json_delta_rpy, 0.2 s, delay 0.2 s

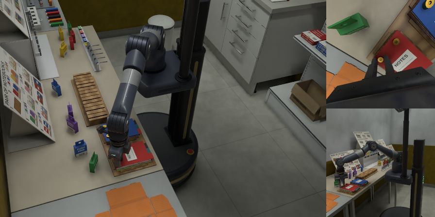R 405 552 44, -1 0 -100, -58 -81 0, 22. Base. Camera 652 1420 1182, -32 -66 -68, -92 38 7

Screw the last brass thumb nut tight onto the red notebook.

{"arm": {"position": {"x": -0.1, "y": 0.4, "z": -0.1}, "rotation": {"roll": 0.0, "pitch": 0.2, "yaw": 22.1}}}
